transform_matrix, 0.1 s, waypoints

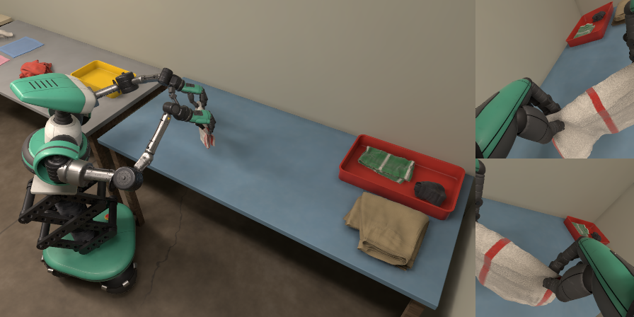R 717 -120 244, 21 12 -97, 97 7 22, 6, tips 18 33 124, 22 54 127, 9 54 126, -13 47 122, -28 49 110. L 714 50 243, 22 -11 -97, -97 3 -23, 5, tips 14 -33 124, 22 -53 126, 4 -53 128, -14 -49 123, -28 -49 109. Base. Camera 595 -1447 1296, 14 72 -68, 98 -21 -3
right matrix: -0.095 0.973 0.211 0.717 0.990 0.071 0.118 -0.120 0.100 0.220 -0.970 0.244; gripper: 0.006; thumb: 0.018 0.033 0.124; index: 0.022 0.054 0.127; middle: 0.009 0.054 0.126; ring: -0.013 0.047 0.122; little: -0.028 0.049 0.110
left matrix: -0.056 -0.973 0.224 0.714 -0.994 0.032 -0.109 0.050 0.099 -0.229 -0.968 0.243; gripper: 0.005; thumb: 0.014 -0.033 0.124; index: 0.022 -0.053 0.126; middle: 0.004 -0.053 0.128; ring: -0.014 -0.049 0.123; little: -0.028 -0.049 0.109
base: 0.000 0.000 0.000

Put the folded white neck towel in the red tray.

right matrix: -0.096 0.973 0.212 0.717 0.990 0.072 0.120 -0.122 0.102 0.221 -0.970 0.244; gripper: 0.000; thumb: 0.021 0.078 0.100; index: 0.018 0.024 0.112; middle: 0.005 0.039 0.118; ring: -0.012 0.048 0.122
left matrix: -0.059 -0.973 0.225 0.714 -0.994 0.035 -0.108 0.048 0.097 -0.230 -0.968 0.243; gripper: 0.000; thumb: 0.021 -0.078 0.100; index: 0.018 -0.023 0.111; middle: 0.005 -0.035 0.118; ring: -0.013 -0.047 0.121; little: -0.027 -0.049 0.109
base: 0.002 -0.005 0.003
